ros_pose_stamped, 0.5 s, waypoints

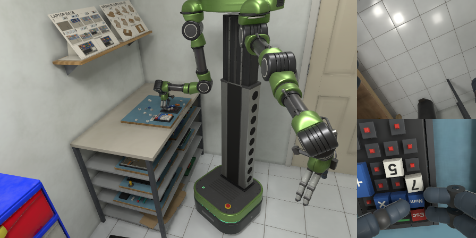R 183 -484 44, 0 0 -100, 88 48 0, 14, tips 0 -15 128, 12 16 131, -12 16 131. L 468 760 295, 0 -1 -100, -100 0 0, 126, tips 0 75 145, 12 -74 147, -12 -74 147. Base. Camera 1117 954 906, -51 -70 -49, -77 63 -10
right_pose: {position: {x: 0.1833, y: -0.4839, z: 0.0439}, orientation: {x: -0.509, y: -0.861, z: 0.000, w: 0.000}}
right_gripper: {position: 0.0144}
right_thumb: {thumb_x: 0.0000, thumb_y: -0.0154, thumb_z: 0.1285}
right_index: {index_x: 0.0115, index_y: 0.0161, index_z: 0.1308}
right_middle: {middle_x: -0.0115, middle_y: 0.0161, middle_z: 0.1310}
left_pose: {position: {x: 0.4679, y: 0.7600, z: 0.2947}, orientation: {x: 0.708, y: -0.707, z: 0.000, w: 0.004}}
left_gripper: {position: 0.1261}
left_thumb: {thumb_x: 0.0000, thumb_y: 0.0752, thumb_z: 0.1454}
left_index: {index_x: 0.0115, index_y: -0.0741, index_z: 0.1465}
left_middle: {middle_x: -0.0115, middle_y: -0.0741, middle_z: 0.1465}
base: {forward: 0.0000, left: 0.0000, turn_left: 0.000}

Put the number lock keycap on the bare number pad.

right_pose: {position: {x: 0.1831, y: -0.4840, z: 0.0435}, orientation: {x: -0.509, y: -0.861, z: 0.000, w: 0.000}}
right_gripper: {position: 0.0293}
right_thumb: {thumb_x: 0.0000, thumb_y: -0.0259, thumb_z: 0.1296}
right_index: {index_x: 0.0115, index_y: 0.0203, index_z: 0.1309}
right_middle: {middle_x: -0.0115, middle_y: 0.0211, middle_z: 0.1310}
left_pose: {position: {x: 0.4678, y: 0.7600, z: 0.2948}, orientation: {x: 0.708, y: -0.707, z: 0.000, w: 0.003}}
base: {forward: -0.0001, left: 0.0000, turn_left: -0.001}
